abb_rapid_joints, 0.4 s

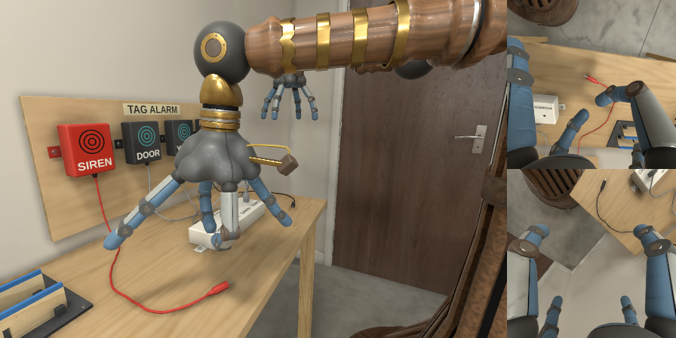R joints -62 23 43 97 -15 -112 -2, 585 43 291, 1 3 -100, 95 30 2, 195, tips 0 -110 179, 109 0 179, 0 109 179, -109 0 179. L joints -10 -27 50 106 20 -81 -53, 249 587 101, 8 7 -99, -96 26 -6, 23, tips 0 23 162, 142 0 161, 0 -20 162, -145 0 158. Torso joints 731. Base. Camera -78 767 302, 75 -62 -23, -64 -77 -1
T_ROB_R: MoveAbsJ [-61.8,22.7,42.8,97.2,-15.1,-112.1,-2.4], vmax, fine, tool0;
T_ROB_R: g_MoveTo 195.4;
T_ROB_R: Set_thumb [0.0,-109.6,178.9];
T_ROB_R: Set_index [109.4,0.0,179.0];
T_ROB_R: Set_middle [0.0,109.4,179.0];
T_ROB_R: Set_ring [-109.4,0.0,179.0];
T_ROB_L: MoveAbsJ [-9.8,-27.3,50.0,105.8,20.4,-81.3,-52.6], vmax, fine, tool0;
T_ROB_L: g_MoveTo 23.1;
T_ROB_L: Set_thumb [0.0,22.6,162.2];
T_ROB_L: Set_index [141.7,0.1,161.4];
T_ROB_L: Set_middle [-0.2,-20.0,162.3];
T_ROB_L: Set_ring [-145.5,-0.1,158.0];
Set_torso [731.0];
Set_base [0.0,0.0,0.0];

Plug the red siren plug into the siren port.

T_ROB_R: MoveAbsJ [-61.8,22.6,42.8,97.3,-15.0,-112.2,-2.4], vmax, fine, tool0;
T_ROB_L: MoveAbsJ [-10.2,-20.1,56.3,96.8,16.7,-84.9,-47.1], vmax, fine, tool0;
T_ROB_L: g_MoveTo 22.8;
T_ROB_L: Set_thumb [0.0,21.5,162.8];
T_ROB_L: Set_index [146.7,0.1,157.4];
T_ROB_L: Set_middle [-0.2,-21.4,162.8];
T_ROB_L: Set_ring [-146.7,-0.1,157.7];
Set_base [0.1,-0.1,0.0];
